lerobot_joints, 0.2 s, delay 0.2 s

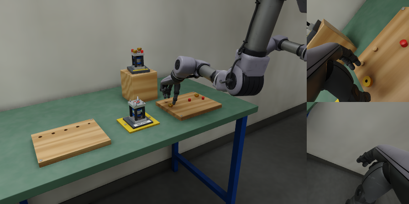R joints 20 0 75 163 55 -172, 612 -203 945, 5 -22 -98, 99 -12 7, 96, tips 15 -12 123, 26 105 124, 5 106 125, -16 106 122, -40 102 103. L joints 2 6 87 -6 -52 7, 499 347 914, 1 14 -99, -99 -10 -3, 62, tips 15 -10 124, 24 -88 125, 5 -87 125, -11 -40 66, -27 -38 59. Torso joints 644. Base. Camera -517 721 1365, 88 -25 -40, -28 -96 -3
{"right_j1.pos": 19.9, "right_j2.pos": 0.0, "right_j3.pos": 75.0, "right_j4.pos": 162.8, "right_j5.pos": 55.4, "right_j6.pos": -172.3, "right_grip.pos": 100, "right_thumb_x.pos": 15.0, "right_thumb_y.pos": -12.1, "right_thumb_z.pos": 123.1, "right_index_x.pos": 25.9, "right_index_y.pos": 105.4, "right_index_z.pos": 124.4, "right_middle_x.pos": 5.0, "right_middle_y.pos": 106.3, "right_middle_z.pos": 125.3, "right_ring_x.pos": -16.1, "right_ring_y.pos": 106.2, "right_ring_z.pos": 121.7, "right_little_x.pos": -39.7, "right_little_y.pos": 102.0, "right_little_z.pos": 103.2, "left_j1.pos": 2.1, "left_j2.pos": 5.9, "left_j3.pos": 87.4, "left_j4.pos": -6.3, "left_j5.pos": -51.9, "left_j6.pos": 7.0, "left_grip.pos": 65, "left_thumb_x.pos": 14.9, "left_thumb_y.pos": -10.2, "left_thumb_z.pos": 124.4, "left_index_x.pos": 24.2, "left_index_y.pos": -87.5, "left_index_z.pos": 125.2, "left_middle_x.pos": 5.0, "left_middle_y.pos": -87.5, "left_middle_z.pos": 125.0, "left_ring_x.pos": -11.3, "left_ring_y.pos": -40.3, "left_ring_z.pos": 65.6, "left_little_x.pos": -27.0, "left_little_y.pos": -37.6, "left_little_z.pos": 59.4, "t1.pos": 644.2, "forward.pos": 0.0, "left.pos": 0.0, "turn_left.pos": 0.0}

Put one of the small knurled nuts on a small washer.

{"right_j1.pos": 20.0, "right_j2.pos": 0.0, "right_j3.pos": 74.9, "right_j4.pos": 162.8, "right_j5.pos": 55.5, "right_j6.pos": -172.2, "right_grip.pos": 100, "right_thumb_x.pos": 15.0, "right_thumb_y.pos": -12.0, "right_thumb_z.pos": 123.1, "right_index_x.pos": 25.9, "right_index_y.pos": 105.4, "right_index_z.pos": 124.4, "right_middle_x.pos": 5.0, "right_middle_y.pos": 106.3, "right_middle_z.pos": 125.3, "right_ring_x.pos": -16.1, "right_ring_y.pos": 106.2, "right_ring_z.pos": 121.8, "right_little_x.pos": -39.7, "right_little_y.pos": 102.0, "right_little_z.pos": 103.2, "left_j1.pos": 2.7, "left_j2.pos": 9.2, "left_j3.pos": 88.0, "left_j4.pos": 3.6, "left_j5.pos": -54.2, "left_j6.pos": 8.7, "left_grip.pos": 42, "left_thumb_x.pos": 15.0, "left_thumb_y.pos": -19.1, "left_thumb_z.pos": 124.4, "left_index_x.pos": 23.5, "left_index_y.pos": -75.3, "left_index_z.pos": 125.3, "left_middle_x.pos": 5.0, "left_middle_y.pos": -75.7, "left_middle_z.pos": 125.1, "left_ring_x.pos": -11.5, "left_ring_y.pos": -40.4, "left_ring_z.pos": 65.0, "left_little_x.pos": -27.1, "left_little_y.pos": -37.6, "left_little_z.pos": 59.5, "t1.pos": 644.2, "forward.pos": 0.0, "left.pos": 0.0, "turn_left.pos": 0.0}
